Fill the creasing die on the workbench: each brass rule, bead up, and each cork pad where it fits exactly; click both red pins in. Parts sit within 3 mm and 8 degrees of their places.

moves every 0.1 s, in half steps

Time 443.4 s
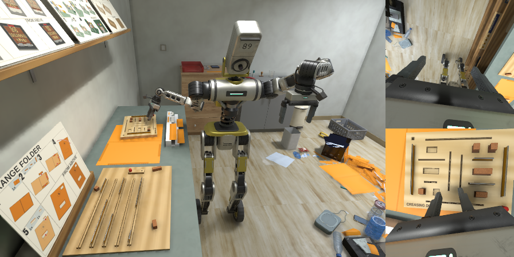C528 R422669601458589480455499589039e514639602 L609595445500600500400500493110e655551500

R535500362501454494510e514484512
R536502359502452496500e501492504
R536504359500452497520e487512493
R535502362500452497500e473532478
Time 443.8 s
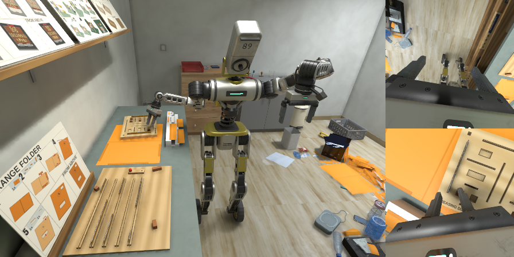C528 R430670572470590469427499569039e515638602 L609595445500600500400500493110e655551500

R535500362502452496500e460548465
R534500363503454498500e448538469
R534500363503454498500e441526475
R535500365503454498500e425512482
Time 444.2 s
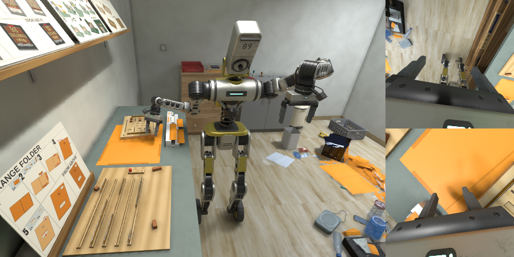C528 R437670542483591463408500540059e505645596 L609595445500600500400500493110e655551500

R536500366503454498500e413506478
R536502369503454498500e404510463
R535500368502454499500e399514444
R535500368503454500500e395512429
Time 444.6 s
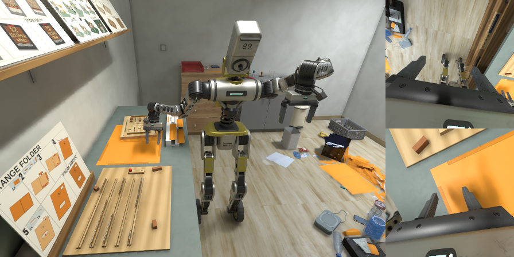C528 R445670514497593462400500507059e485648588 L609595445500600500400500493110e655551500

R535500368503454500500e397506415
R533504372503456500500e405500406
R530510381503458500500e420494405
R523520412503468500500
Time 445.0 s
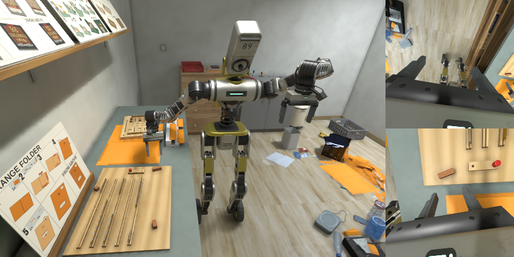C528 R452671487509594466403500474059e464648569 L609595445500600500400500493110e655551500

R514528446500478500500
R506524475500488500500
R501514492
hold
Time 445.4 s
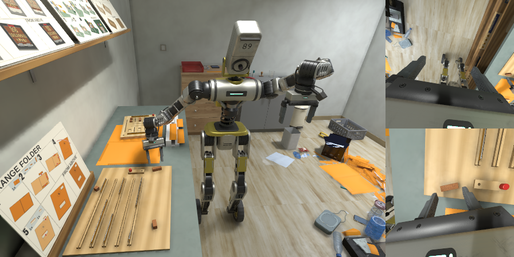C528 R454675479512594469407500464059e461647563 L609595445500600500400500493110e655551500

R500504500
hold
hold
hold
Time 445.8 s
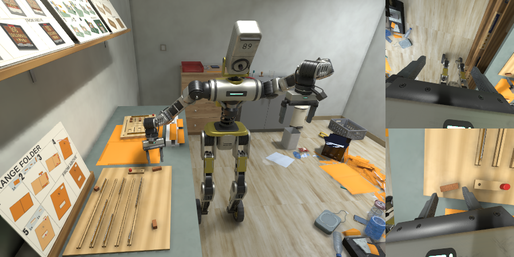C528 R453676479512594468407500464059e461647564 L609595445500600500400500493110e655551500

R504510489499500498500
R510524480
R508532484
R504534492
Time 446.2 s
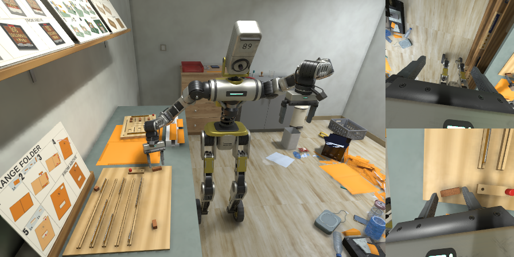C528 R455680476513594468407500464059e461648562 L609595445500600500400500493110e655551500

R502522499
R500510500
R500502500
hold
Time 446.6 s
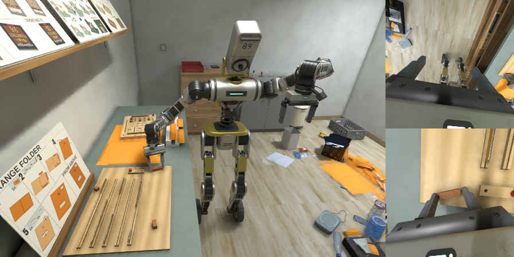C528 R455683476513594468407500464059e462649562 L609595445500600500400500493110e655551500

R500500500500500500460
R500500500500500500460
R500500500500500500460
R500500500500500500490
R500500500500500500490
R500500500500500500490
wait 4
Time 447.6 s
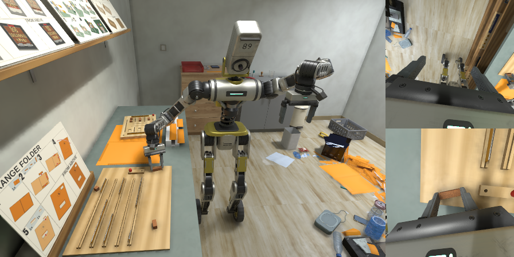C528 R455683476513594468407500464049e462649562 L609595445500600500400500493110e655551500

R498474501
R494448509500504500500
R482434539500524500500e506496521
R468434573500542500500e527504545
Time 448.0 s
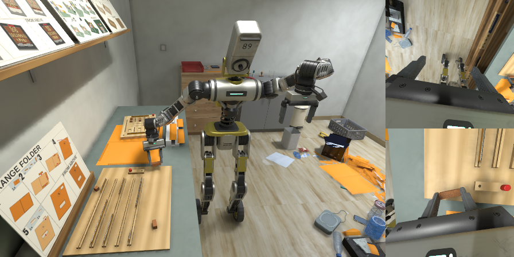C528 R453674479510594467404500471049e462648564 L609595445500600500400500493110e655551500

R454456601500552500500e540498575
R446482617502556499500e546482596
R442496625502558499500
R440498626500558500500
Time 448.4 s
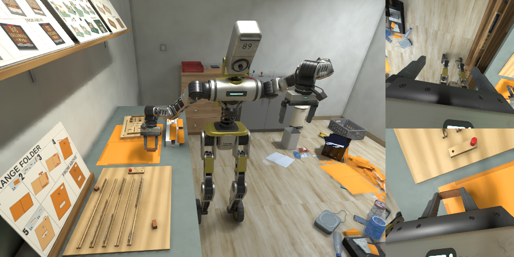C528 R443668503497594465401501510049e472646582 L609595445500600500400500493110e655551500

R443502627501558502500
R442504628503558500500
R442502628502558499500
R443502629502558499500e555494529
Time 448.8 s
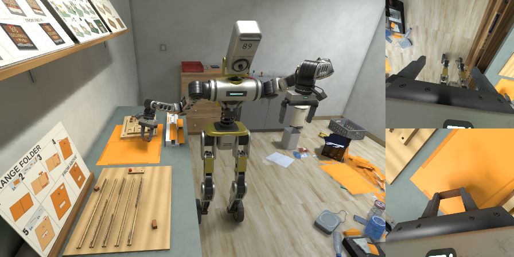C528 R430668530483594469414501551049e487644593 L609595445500600500400500493110e655551500

R443502629503558500500e547502515
R443502629503558500500e533504507
R446504630500558500500e520500507
R446504630500558500500e512494509
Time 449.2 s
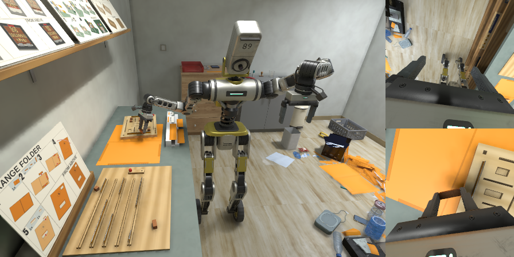C528 R419668557473594479442501582049e495644596 L609595445500600500400500493110e655552500

R448508626502556499500e502490509
R450514616503552500500e494492505
R463526586501542502500
R477534553501528502500
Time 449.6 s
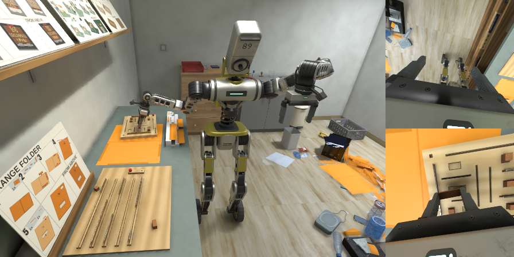C528 R409671581467594491476501597049e494643597 L609595445500600500400500493110e655551500

R490528523502514499500
R496516505
R500508500500502500500
hold
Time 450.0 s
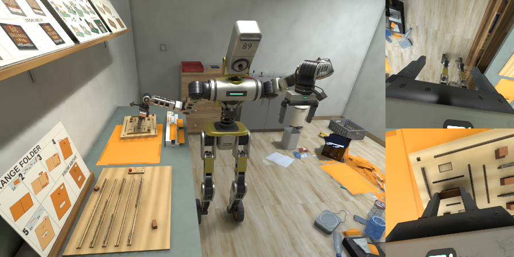C528 R408675584467594493483501598049e495644596 L609595445500600500400500493110e655551500

hold
hold
R502508499503498490500
R502516499504498482500
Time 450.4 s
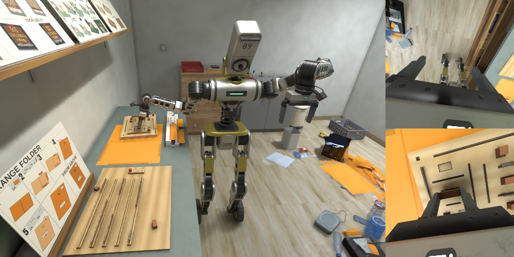C528 R408676584469595494482501598049e494643596 L609595445500600500400500493110e655551500

R500518497504500482500
R502516499503500488500
R500512500502500493500
R498508501
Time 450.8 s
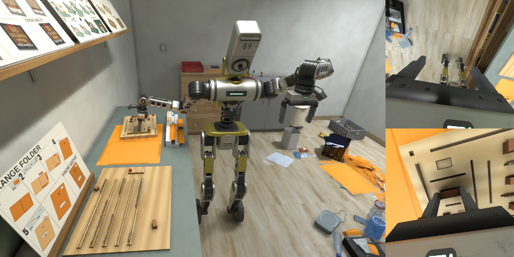C528 R408680584479598496482500598049e489642596 L609595445500600500400500493110e655551500

R498504501
R500502503
R500502503
R498502504
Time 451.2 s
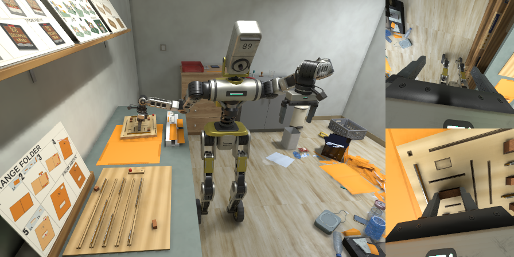C528 R408680584479598496482500598049e489642596 L609595445500600500400500493110e655551500

R496502501500500503500
R496504498499500506500
R499506498498500514500
R502506499497500522500
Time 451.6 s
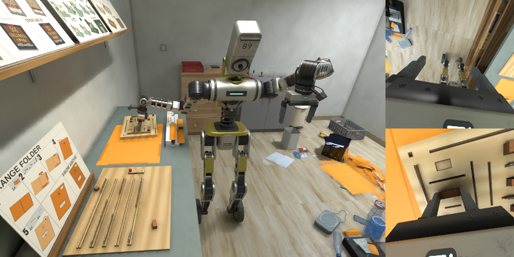C528 R407681584474597495482500598049e491643596 L609595445500600500400500493110e655551500

R502506499498500517500
hold
hold
R500502500499500498510
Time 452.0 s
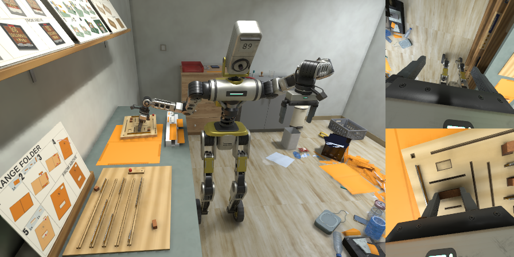C528 R407681584467594494482500598049e496645595 L609595445500600500400500493110e655551500

R500502500499500498508
R500498500
R500478497e494500499
R501456489500498500500
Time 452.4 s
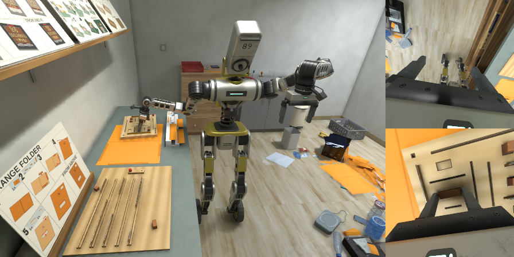C528 R408680584468594494482501598057e495645595 L609595445500600500400500493110e655551500

R506448452502488499500
R511454416502478496500
R514470386501472494500e465502487
R515488375501470494500e461510475
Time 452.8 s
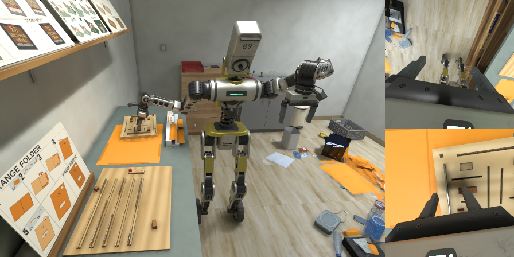C528 R410670568471595490469500595057e490644595 L609595445500600500400500493110e655551500

R517498371502468496500e456512468
R517500371504468495484e449510466
R517500371502470493500e441504462
R516500369501470494484e432484471
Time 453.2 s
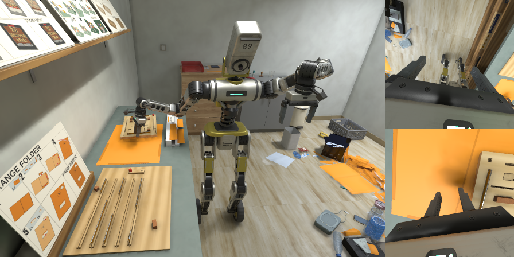C528 R413670540477596486448500585041e479646588 L609595445500600500400500493110e655552500

R517500371502470496500e430480468
R518502373502470496500
R517500371502470496500e427484440
R517500371502470496500e418466439
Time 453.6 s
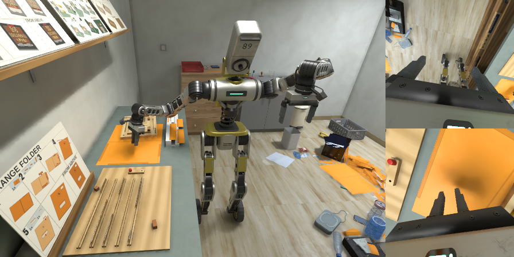C528 R417670513483597484430500572025e463642578 L609595445500600500400500493110e655551500

R517500371505470496500
R517502374505470496500
R516504377502470496500
R515510388500472497500
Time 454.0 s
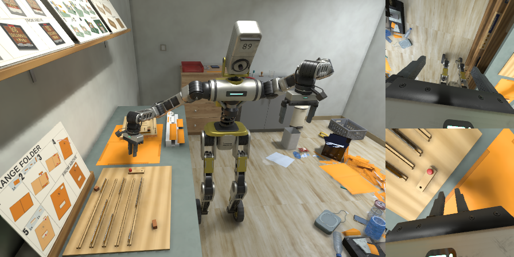C528 R420671486489598485416499555025e448634561 L609595445500600500400500493110e655552500

R510520417502478499500
R505528448502486499500
R503524475499492498500
R502514493
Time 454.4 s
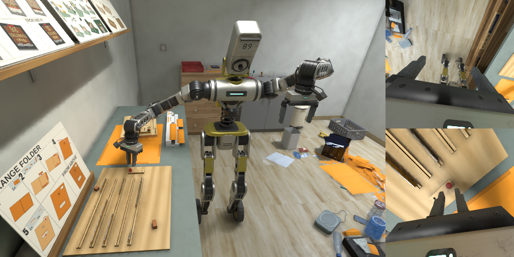C528 R422675473492599486411499545025e444631551 L609595445500600500400500493110e655552500

R500506500
R500504500
R500502500
hold
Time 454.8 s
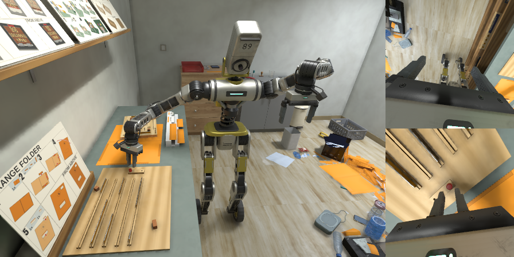C528 R422676473492598485410500544025e444631551 L609595445500600500400500493110e655552500

hold
R494508489
R488516481
R491524484
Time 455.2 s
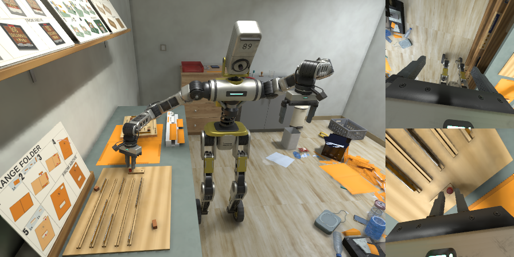C528 R420679471492599485410500544025e444631549 L609595445500600500400500493110e655552500

R498528494
R500520500
R500508500
hold
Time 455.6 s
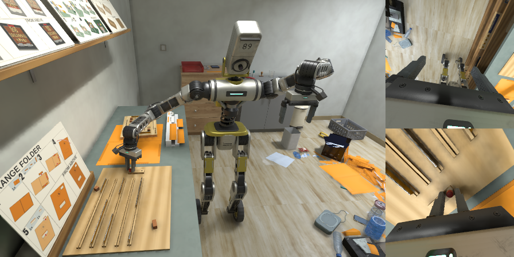C528 R420682470492598485410500544025e444631548 L609595445500600500400500493110e655552500

hold
R500500500500502500475
hold
R500500500500500500500
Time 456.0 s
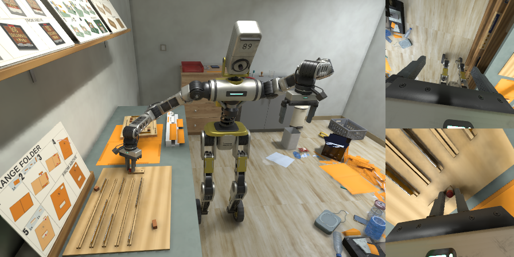C528 R420682470492599485411500545025e444632548 L609595445500600500400500493110e655552500

hold
hold
hold
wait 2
R498476501
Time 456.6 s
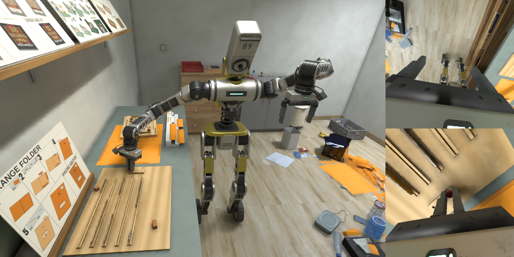C528 R420682470492598485411500545014e444632548 L609595445500600500400500493110e655552500

R496450508500502500500
R485434537500520500500e503498523
R474436571500538500500
R461458600500548500500
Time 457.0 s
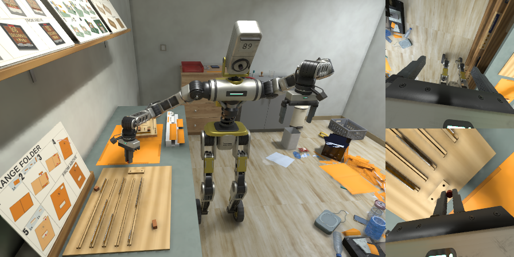C528 R417670478490598485418500557014e445631553 L609595445500600500400500493110e655551500

R453480619502554499500
R452496628502556499500
R452500628503556500500e529502574
R450502629503556500500
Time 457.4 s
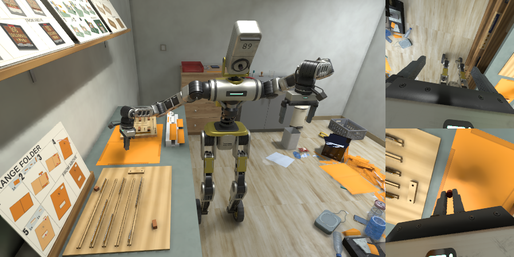C528 R407667504485598490446501584014e451635568 L609595445500600500400500493110e655551500

R450500629502554499500
R452502628500554500500
R452502628501556502500
R452502628503556500500
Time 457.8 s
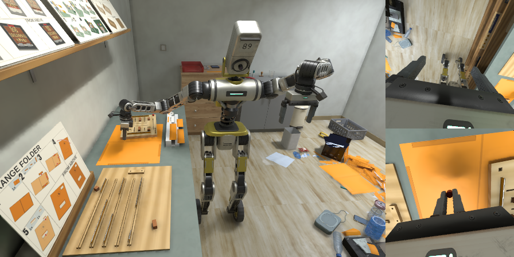C528 R397667531483598496484501599014e458635579 L609595445500600500400500493110e655551500

R452502625502554499500
R454508621500552500500
R458514613501548502500
R469524584501538502500e506502505
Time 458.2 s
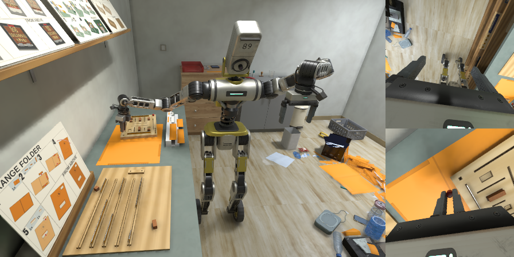C528 R387669557483599503522501598014e460633584 L609595445500600500400500493110e655551500

R482532552501528502500
R491526522
R496516505
R500506500500500500500
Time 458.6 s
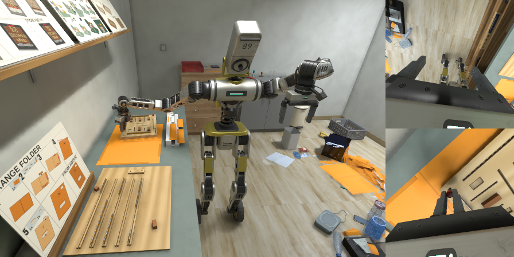C528 R385674564483598506534500594014e461634583 L609595445500600500400500493110e655551500

R502504499
hold
hold
hold
R500510500
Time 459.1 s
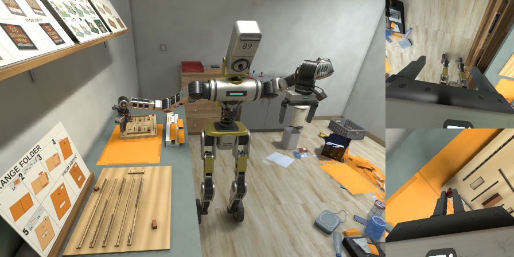C528 R385674563483598506534500594014e461635583 L609595445500600500400500493110e655551500

R499520498
R500522500
R502518499
R502518499
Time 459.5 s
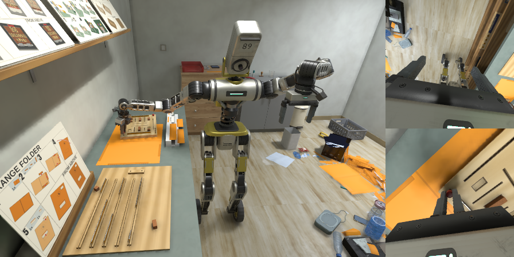C528 R385678563484598506534500594014e462636583 L609595445500600500400500493110e655551500

R500518500
hold
hold
R500506500
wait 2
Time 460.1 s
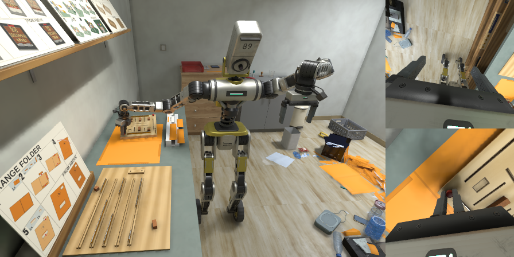C528 R385680563483598506534500594014e462636583 L609595445500600500400500493110e655551500

R499510498
R499514498
R500518500
R500522500
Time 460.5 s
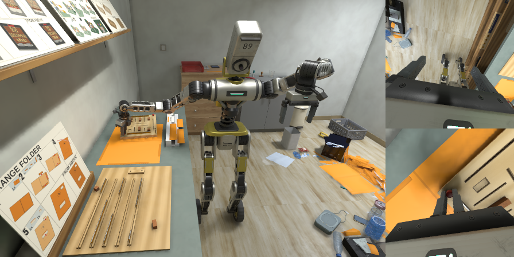C528 R385681563483598506534500594014e462637583 L609595445500600500400500493110e655551500

R500526500
R500524500
R500524500
R500524500499502496500
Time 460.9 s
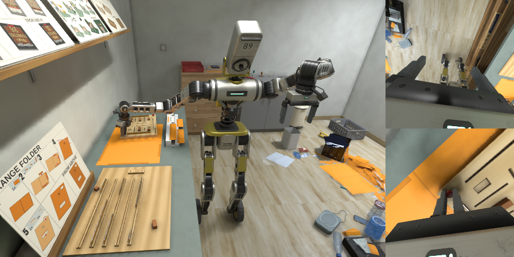C528 R385682563482598506534500594014e462637582 L610595445500600500400500493110e655551500

hold
hold
R500512500
R500504500
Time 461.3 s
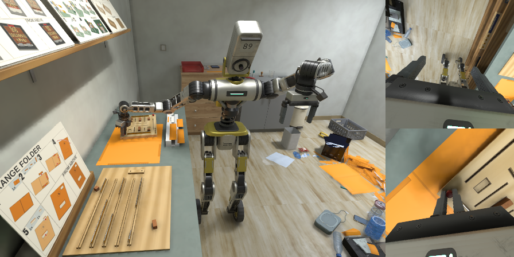C528 R385682563483598506535500594014e462637582 L609595445500600500400500493110e655552500

R502500499
R502496499
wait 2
R500496500500500500510
R502496499500500500509
hold
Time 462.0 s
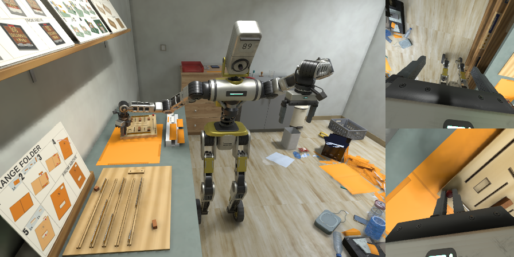C528 R385682563484599506535500594014e462637583 L609595445500600500400500493110e655551500

hold
hold
R500498500
R499488498
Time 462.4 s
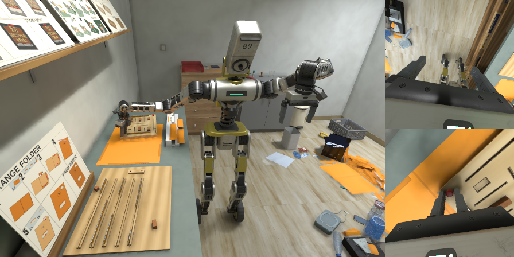C528 R385681563484599506535500594023e462636583 L609595445500600500400500493110e655551500

R499466496500498500500e494494499
R505452474501486502500e494494499
R515454438501466504500
R521466406502452509500
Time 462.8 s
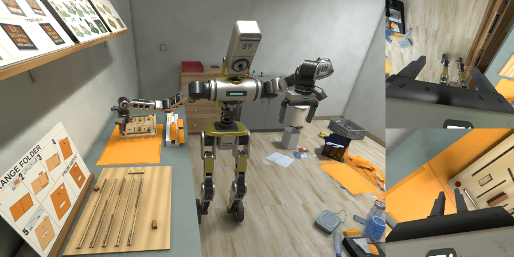C528 R387672554480598503519500598023e461635583 L609595445500600500400500493110e655551500

R526482389502446509500
R529494380500442510500
R529498377497442510500e490508477
R529498377497442510496e487508473
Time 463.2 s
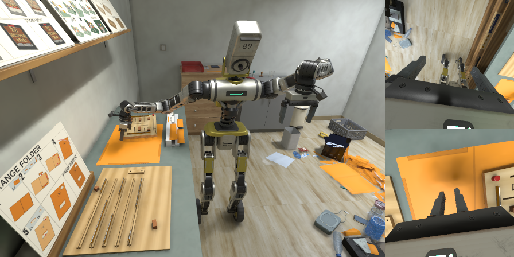C528 R392670532474596495482500598023e459636580 L609595445500600500400500493110e655551500

R530500378496442508500
R530500378494442509496
R532498377493444508500
R531498376493444508500
